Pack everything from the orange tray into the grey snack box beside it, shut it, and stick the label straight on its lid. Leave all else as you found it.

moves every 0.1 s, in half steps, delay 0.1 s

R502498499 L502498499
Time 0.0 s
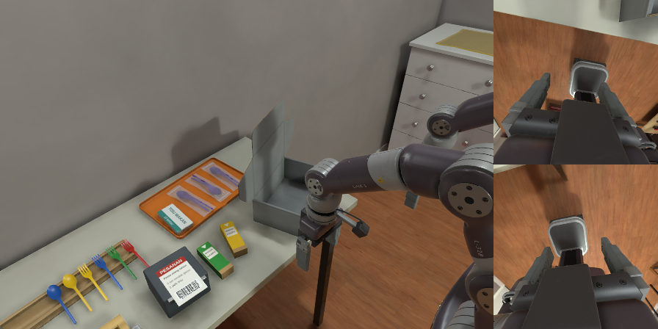C538 R611669427501600500574500567094e659577393 L536672387500600500575500566094e578581343

R502496499 L502496499
R500490500e500492500 L502490499e500492500
R499482498e500482500 L500482500e500482500
R501474498e498472501 L499474498e498472501
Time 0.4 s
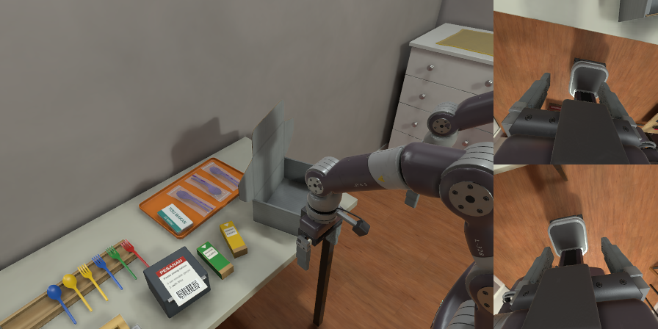C538 R610667427501600500574500567094e660577392 L536670387500600500575500566094e578581343

R502466499e500466500 L501466498e500466500
R502458499e500460500 L502458499e502460499
R502452499e502458499 L502450499e501456498
R501448498e503454497 L502446499e503454497
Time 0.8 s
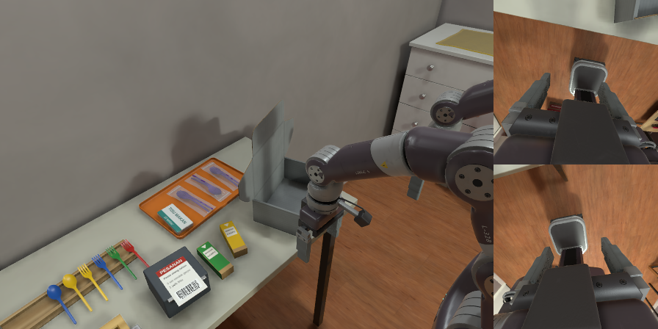C538 R610658427501600500574500567094e660567392 L535661387500600500575500566094e578571343

R501446498e502452499 L502446499e501452498
R502452499e500454500 L502452499e500456500
R500458500e498458501 L499458498e500458500
R500458500e500460500 L499458498e500460500
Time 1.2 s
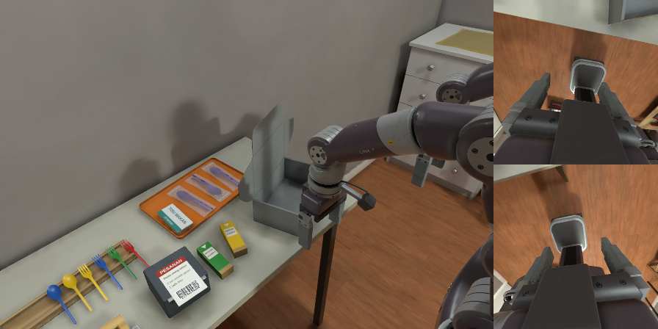C538 R610648427501600500574500567094e660558392 L535651387500600500575500566094e578562342

R502456499e500458500 L502456499e500458500
R502454499e500456500 L502454499e500456500
R501454498e500454500 L502454499e500454500
R501456498e500458500 L502456499e500458500
